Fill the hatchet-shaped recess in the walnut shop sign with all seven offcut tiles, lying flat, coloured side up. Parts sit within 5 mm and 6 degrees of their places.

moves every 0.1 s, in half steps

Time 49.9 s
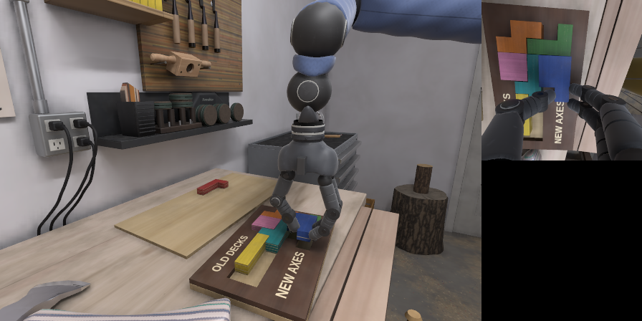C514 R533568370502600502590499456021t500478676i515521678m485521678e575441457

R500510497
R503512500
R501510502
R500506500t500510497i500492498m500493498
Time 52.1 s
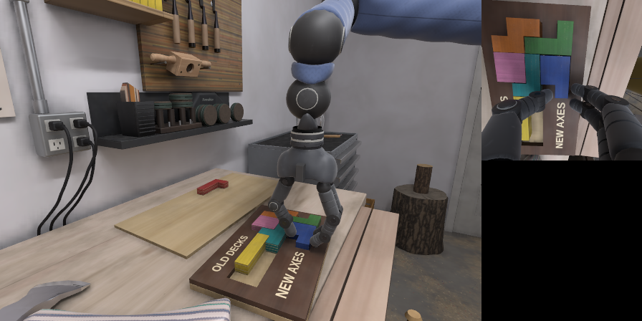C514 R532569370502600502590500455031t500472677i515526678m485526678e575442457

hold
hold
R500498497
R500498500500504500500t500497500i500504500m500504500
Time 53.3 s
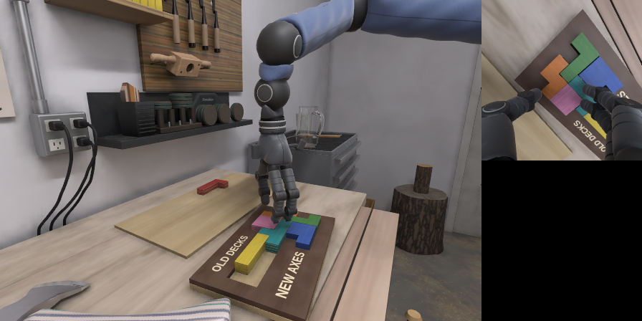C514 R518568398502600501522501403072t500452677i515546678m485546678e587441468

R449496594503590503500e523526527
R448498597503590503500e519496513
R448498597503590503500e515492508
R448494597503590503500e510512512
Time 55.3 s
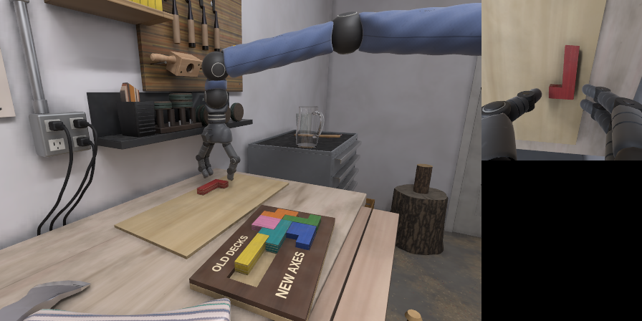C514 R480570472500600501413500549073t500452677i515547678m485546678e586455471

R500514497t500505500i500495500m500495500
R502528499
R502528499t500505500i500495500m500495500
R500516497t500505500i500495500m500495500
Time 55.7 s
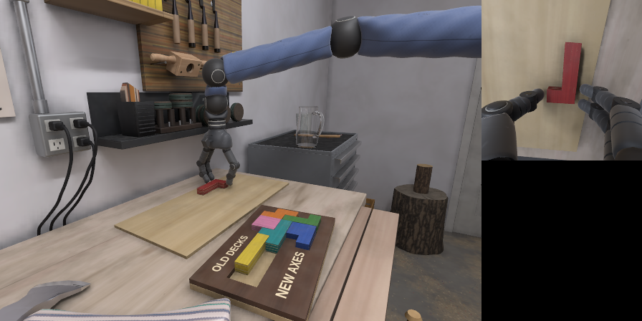C514 R480575472500600501413500548063t500456677i515542678m485542678e585458471

R502506496t500505500i500495500m500495500
Rt500505500i500495500m500495500
Rt500506500i500494500m500495500
Rt500506500i500494500m500495500
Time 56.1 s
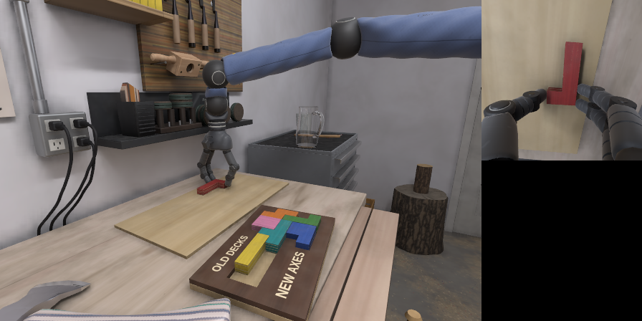C514 R480576472500600501413500548052t500462677i515536679m485536678e585459472

Rt500501499i500499499m500499500
Rt500507498i500495498m500496499
Rt500512497i500491498m500492498
Rt500516496i500488497m500489497
hold
R500494497t500516496i500488498m500489498
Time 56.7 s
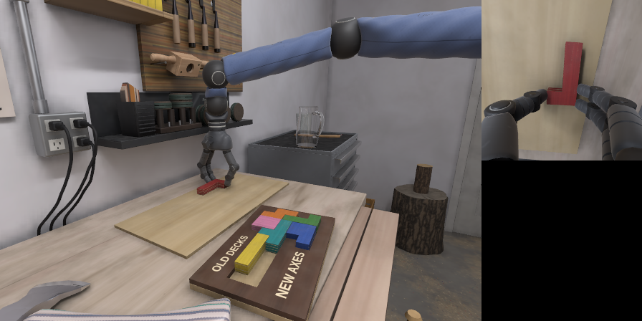C514 R480576472500600501413500548050t500463676i515536678m485536678e585459472

R500484497
R502474493500498500500
R504464480500488500500e496478493
R509458461500474500500
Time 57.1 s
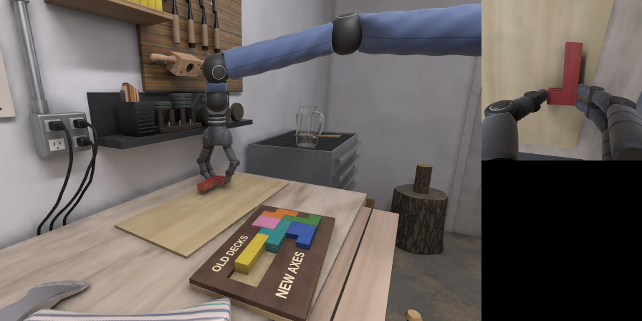C514 R480570469500600501410500543050t500464676i515536678m485536678e586456471

R512458434500454500500
R517466412500438500500
R518478398500426500500e493468485
R520492391499420498500e486470480
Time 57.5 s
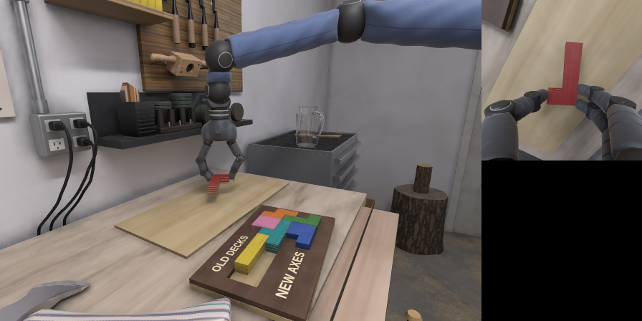C514 R484565450499600501400499495050t500464676i515536678m485536678e587447470

R520496388499418498500e482478479
R522498387500418500500e479478476
R522498387500418500500e475478471
R522496387499416498500e473478468
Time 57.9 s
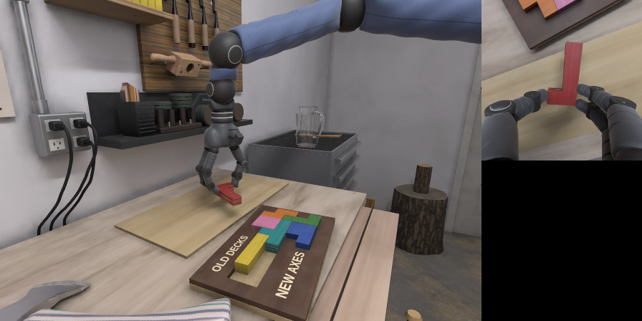C514 R488565426500600501422500437050t500464676i515536678m485536678e584440465

R522498387499416498500e470478465
R522496387500418500500e469476461
R522496387499418498500e466480458
R522498387499418498500e465478453
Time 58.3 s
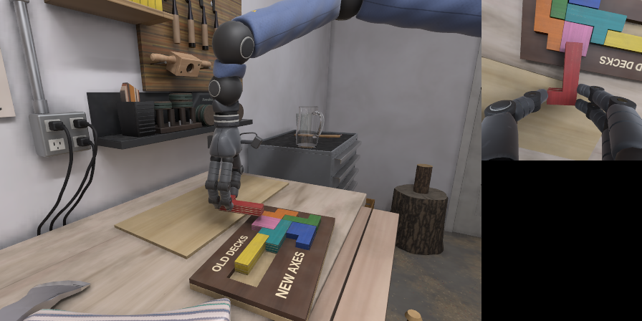C514 R493565402500600501475501403050t500464676i515536678m485536678e577434456

R520496388499418498500e466476450
R522496387499418498500e463476445
R522498387500418500500e463476442
R520498388500418500500e464478439
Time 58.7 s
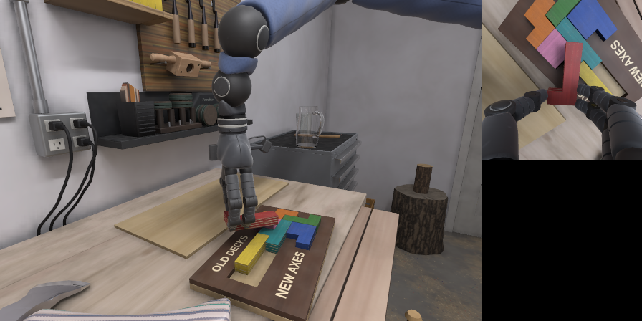C514 R497565377500600501537501407050t500464676i515536678m485536678e569427444

R522498387499418498500e463480435
R521498390499420498500e464480433
R518500398497426500500e467484436
R515504413499438498500
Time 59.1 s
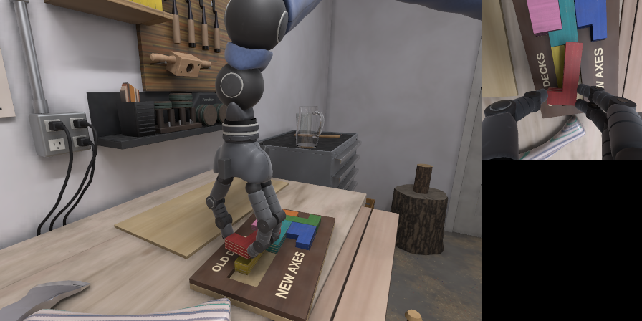C514 R501565355500600501582500443050t500464676i515536678m485536678e561422428

R513508439500456500500
R507508462498472501500
R504502483
hold
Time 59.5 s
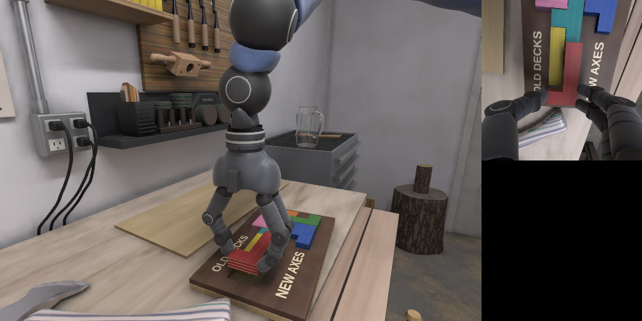C514 R503567348500600500591501458050t500464676i515536678m485536678e558421422

R502498499500500500500
R500498497
hold
R499500496500502497500
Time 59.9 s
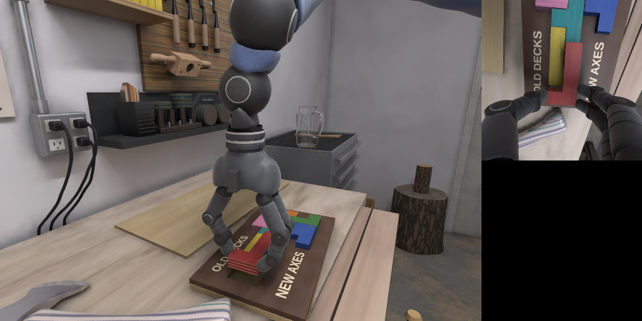C514 R502567348500600500591500458050t500464676i515536678m485536678e558421422

R497502497
R499508498
R502512499502500499500
R502512499
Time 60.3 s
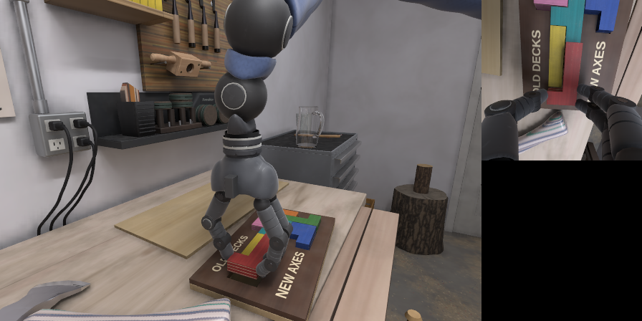C514 R502569348502600501591499458050t500464676i515536678m485536678e557423421

R500508500
R500506500
R502504499
R502506499
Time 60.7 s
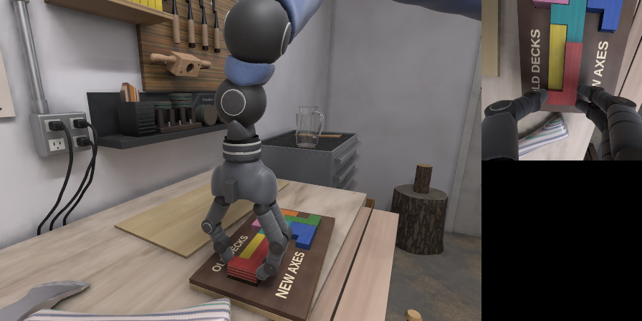C514 R502571349501600501591499458050t500464676i515536678m485536678e556425421

R500506497
R500506497
R500504497
Rt500514497i500487497m500487497
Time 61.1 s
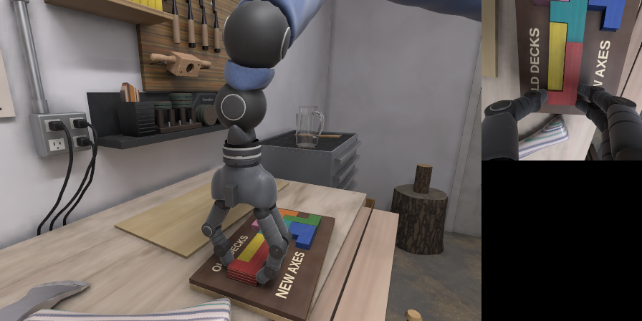C514 R502573349502600501591499458050t500464676i515536678m485536678e556426421

hold
hold
R502500499t500507499i500493499m500494499
Rt500501500i500500501m500500501
R500500497t500499500i500502500m500502500
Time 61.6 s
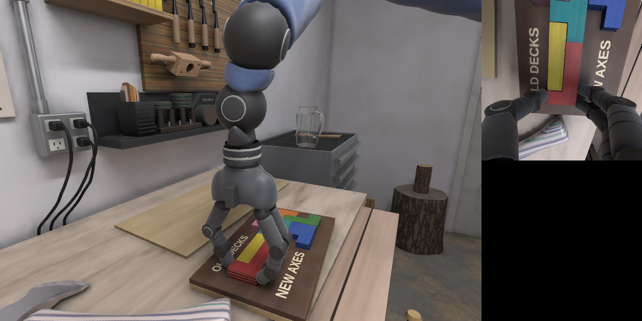C514 R502573349502600501591499458051t500463677i515537679m485537678e556426421

Rt500498500i500503500m500503500
Rt500496499i500503499m500503499
R502496496t500492500i500507500m500507500
R502482496t500490500i500509500m500509500
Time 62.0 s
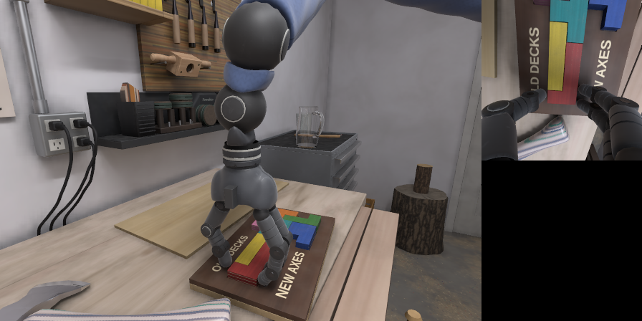C514 R502573349502600501591499458060t500459676i515541678m485541678e556426421

R502464499t500492500e510478499
R502444499e518464500
R502428496e524456500
R502416496e527450501
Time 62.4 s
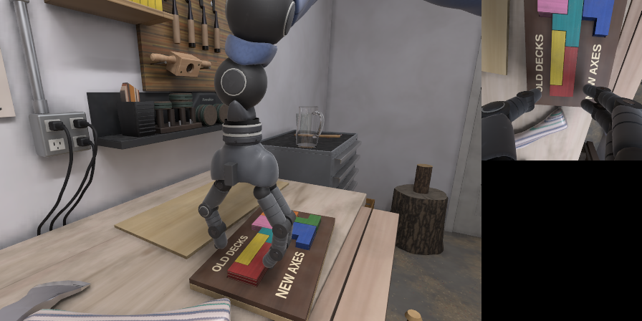C514 R502562349501600501591499458074t500451676i515548679m485548678e560418421

R500410497e528450502
R500426497e524460500
R502448496
R500474497
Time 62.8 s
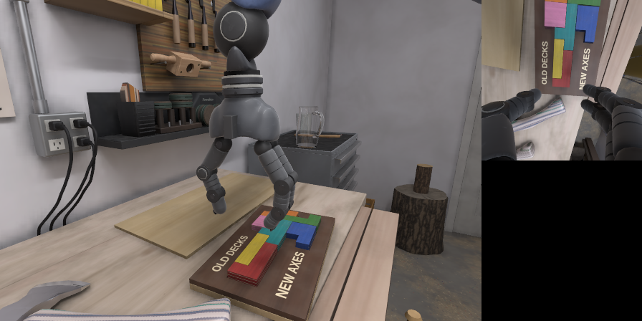C514 R502547348501600501591499458075t500451676i515548679m485548678e565409421

hold
R500498497
hold
hold
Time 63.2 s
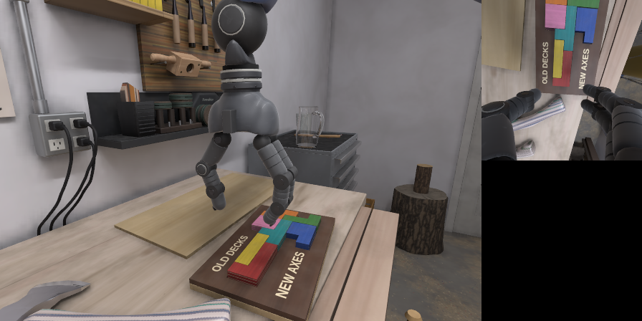C514 R502546349502600501591499458075t500451676i515548679m485548678e566408421

hold
hold
hold
hold
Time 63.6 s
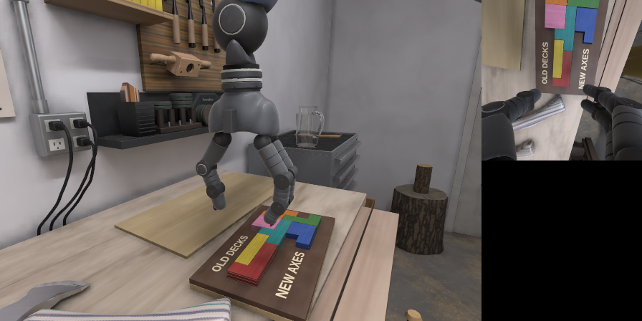C514 R502546349502600501591499458075t500451676i515548679m485548678e566408421

hold
hold
hold
hold
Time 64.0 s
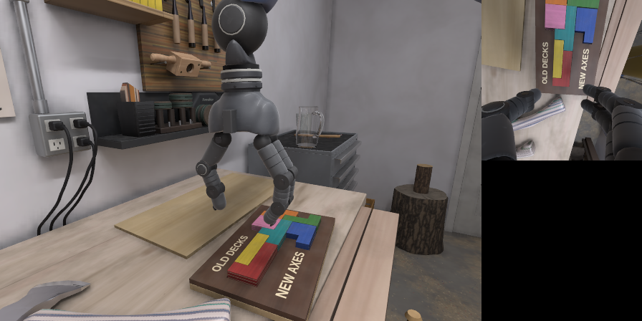C514 R502546349502600501591499458075t500451676i515548679m485548678e566408421

done
